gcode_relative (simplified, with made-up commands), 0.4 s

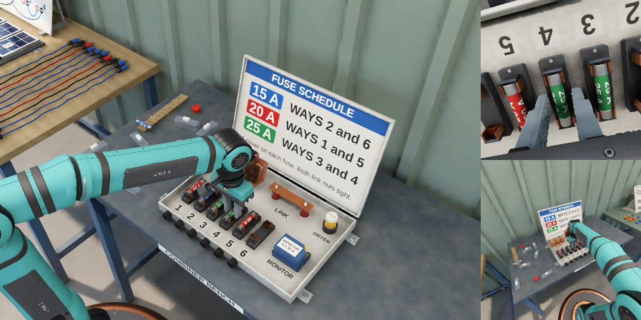R 428 -282 38, 0 0 -100, 35 94 0, 26. Camera -330 -598 1032, 67 26 -70, 35 -94 -1

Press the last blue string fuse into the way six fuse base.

G91 G1 X0.4 Y0.9 Z14.6 A0.0 B0.0 C-0.2 S26.5
